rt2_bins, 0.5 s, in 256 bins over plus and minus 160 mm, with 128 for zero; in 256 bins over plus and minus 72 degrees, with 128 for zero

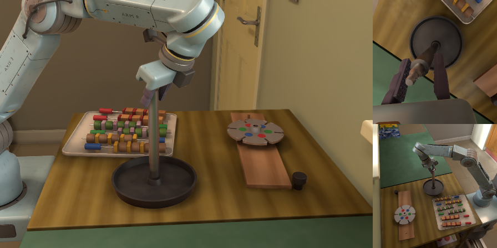R 504 -178 215, -33 32 -89, 69 72 0, 35. Base. Camera 472 -958 510, 10 90 -42, 99 -11 2

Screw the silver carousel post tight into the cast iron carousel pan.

0 117 132 128 118 116 218 130 128 128 128
